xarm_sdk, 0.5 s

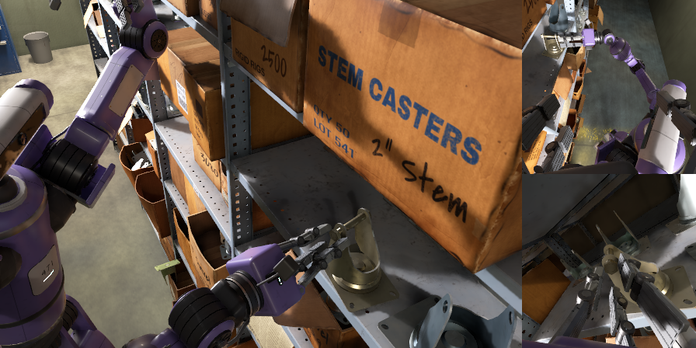R 656 34 102, 49 87 -8, 56 -38 -74, 16. L 195 191 379, 51 -60 -61, -52 -78 34, 128. Camera 723 -506 643, -24 76 -60, 95 30 0
right.set_servo_cartesian([656.3, 34.3, 101.6, -96.1, -42.2, -25.2])
right.set_gripper_position(109)
left.set_servo_cartesian([194.8, 190.7, 379.0, 150.8, -45.6, -11.7])
left.set_gripper_position(850)

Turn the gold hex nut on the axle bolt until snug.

right.set_servo_cartesian([655.1, 35.8, 113.5, -90.2, 20.0, -29.6])
right.set_gripper_position(83)
left.set_servo_cartesian([194.8, 190.8, 379.0, 150.8, -45.6, -11.7])
